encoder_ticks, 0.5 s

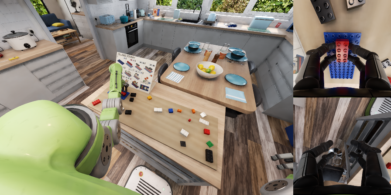R joints 39 15 77 17 127 139 -25, 473 -523 108, 0 1 -100, -38 93 0, 43, tips 18 -30 147, 18 29 147, -18 29 147, -18 -30 147. L joints 35 37 26 43 49 -132 14, 552 522 37, 2 1 -100, -100 -1 -2, 25, tips 18 20 145, 18 -21 145, -18 -20 145, -18 20 145. Torso joints 713. Base. Camera 99 33 678, 59 31 -75, 46 -89 0
2497,2214,2925,2240,3488,3635,1762,43,18,-30,147,18,29,147,-18,29,147,-18,-30,147,2444,2468,2342,2535,2601,546,2206,25,18,20,145,18,-21,145,-18,-20,145,-18,20,145,713,0,0,2048

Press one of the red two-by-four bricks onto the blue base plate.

2491,2219,2923,2238,3484,3637,1766,43,18,-30,146,18,30,147,-18,30,147,-18,-30,147,2445,2486,2301,2521,2576,589,2173,10,18,-6,134,18,15,126,-18,14,127,-18,-15,127,712,0,0,2048
